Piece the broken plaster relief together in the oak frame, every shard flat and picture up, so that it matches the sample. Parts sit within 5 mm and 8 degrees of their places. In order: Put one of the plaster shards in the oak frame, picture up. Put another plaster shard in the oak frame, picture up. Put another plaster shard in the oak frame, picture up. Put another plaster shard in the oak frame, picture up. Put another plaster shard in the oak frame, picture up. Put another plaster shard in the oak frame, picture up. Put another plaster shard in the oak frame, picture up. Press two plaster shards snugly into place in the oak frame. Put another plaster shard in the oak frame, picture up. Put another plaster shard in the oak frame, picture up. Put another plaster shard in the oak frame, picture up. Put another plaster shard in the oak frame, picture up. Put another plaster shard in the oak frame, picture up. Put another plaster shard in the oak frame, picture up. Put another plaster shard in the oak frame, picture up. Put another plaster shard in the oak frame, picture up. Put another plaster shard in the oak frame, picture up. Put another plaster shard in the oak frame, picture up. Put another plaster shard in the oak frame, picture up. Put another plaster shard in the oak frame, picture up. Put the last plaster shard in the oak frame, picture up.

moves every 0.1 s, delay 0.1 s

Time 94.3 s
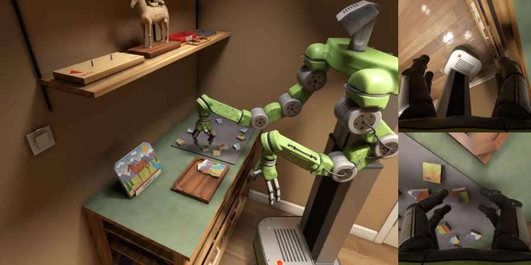C531 R511699559499600505402500481059t518463646i518537647m482537647r482463647e586657549 L575693448500600500449500586126t518574647i518426647m482426647r482574647e647657445

R502499566501493500500
R502499565501493500500
R503499565501494500500
R503499565500494501500
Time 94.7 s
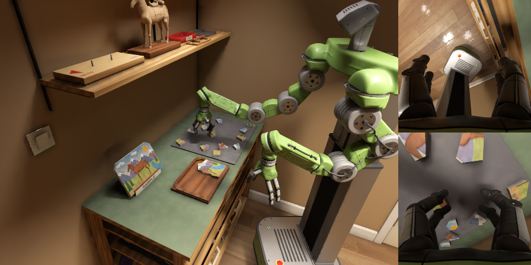C531 R512699587499600505404501471059t518463646i518537647m482537647r482463647e584653562 L575693448500600500449500586126t518574647i518426647m482426647r482574647e647657445

R503498565500493501500
R503499563501493500500
R503501556501494500500
R502503547501495501500
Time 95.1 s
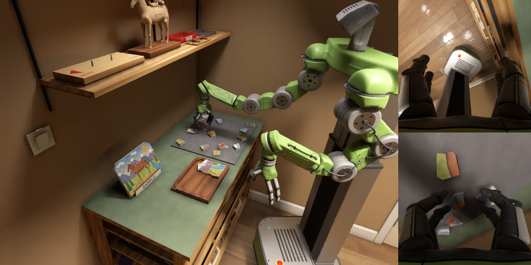C531 R512700614499600504408501461059t518463646i518537647m482537647r482463647e581645576 L575693448500600500449500586126t518574647i518426647m482426647r482574647e647657445

R501509531501497501500
R501513517501498501500
R501512507
R501507501
